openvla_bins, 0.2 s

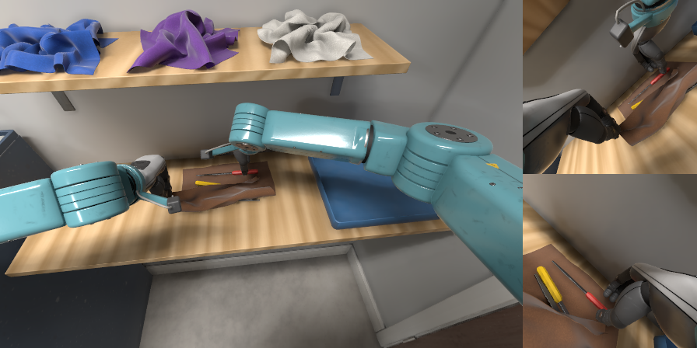R -46 -23 623, 0 67 74, -13 -73 67, 25, tips 15 27 125, 21 67 125, 4 68 125. L -207 39 512, -2 54 84, 11 84 -53, 0, tips 12 -41 125, 21 -45 124, 7 -50 127. Base. Camera 490, 0 -67 -74

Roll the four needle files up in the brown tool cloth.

143 134 121 128 129 129 67 128 128 128 128 128 128 128 128 128 128 128 128 128 128 128 0 128 128 128 128 128 128 128 128 128 128 128 128
